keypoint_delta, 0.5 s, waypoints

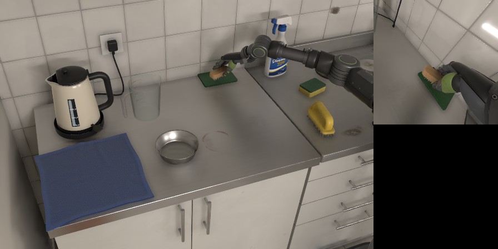R 158 912 1431, -22 98 -3, -66 -12 74, 31, tips 15 53 110, 26 102 109, 6 99 115, -12 103 110, -29 96 92. Camera 976, 0 64 77, 100 0 0

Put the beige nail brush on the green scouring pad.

R492523529485499521517502507t505524483i501494502m502489501r502491503l500501500
